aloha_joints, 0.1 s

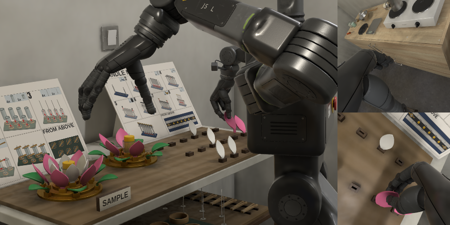R joints 88 95 -91 81 91 -74 6, 311 -629 94, -40 16 -90, 85 -29 -44, 0, tips 15 40 124, 24 54 125, 6 53 125, -10 41 58, -21 40 53. L joints 66 119 -29 137 96 -86 57, 242 422 317, 0 0 -100, -87 -50 0, 96, tips 15 12 123, 21 -106 124, 4 -106 125, -13 -107 122, -28 -104 102. Torso joints 318. Base. Camera -193 1332 504, 34 -92 -19, -94 -34 -3
[1.153, 2.077, -0.498, 2.390, 1.682, -1.494, 0.987, 1.00, 0.015, 0.012, 0.123, 0.021, -0.106, 0.124, 0.004, -0.106, 0.125, -0.013, -0.107, 0.122, -0.028, -0.104, 0.102, 1.533, 1.654, -1.589, 1.411, 1.589, -1.298, 0.100, 0.00, 0.015, 0.040, 0.124, 0.024, 0.054, 0.125, 0.006, 0.053, 0.125, -0.010, 0.041, 0.058, -0.021, 0.040, 0.053, 0.318, 0.000, 0.000, 0.000]

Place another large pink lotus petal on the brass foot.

[1.153, 2.077, -0.498, 2.390, 1.682, -1.494, 0.987, 1.00, 0.015, 0.012, 0.123, 0.021, -0.106, 0.124, 0.004, -0.106, 0.125, -0.013, -0.107, 0.122, -0.028, -0.104, 0.102, 1.561, 1.655, -1.528, 1.412, 1.572, -1.387, 0.100, 0.00, 0.016, 0.051, 0.120, 0.023, 0.049, 0.123, 0.006, 0.048, 0.122, -0.010, 0.041, 0.057, -0.021, 0.040, 0.052, 0.318, 0.000, 0.000, 0.000]
